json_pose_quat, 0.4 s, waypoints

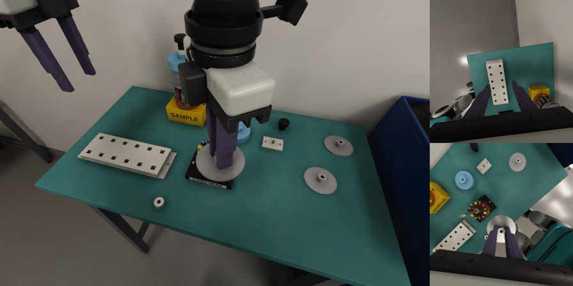R 350 13 204, 0 -1 -100, -88 -47 0, 19. L 523 340 227, 0 0 -100, 98 -19 0, 60. Base. Head 5 49. Camera 148 6 462, 66 5 -75, 8 -100 0
{"right": {"position": [0.350, 0.013, 0.204], "rotation": [0.003, 0.857, -0.516, 0.003], "gripper": 0.019}, "left": {"position": [0.523, 0.340, 0.227], "rotation": [0.001, -0.773, -0.635, 0.000], "gripper": 0.060}, "base": [0.000, 0.000, 0.000], "head": [0.081, 0.849]}

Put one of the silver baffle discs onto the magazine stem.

{"right": {"position": [0.429, 0.030, 0.254], "rotation": [0.001, 0.857, -0.516, 0.000], "gripper": 0.000}, "left": {"rotation": [0.002, -0.773, -0.635, 0.001]}, "base": [0.000, 0.000, 0.001]}
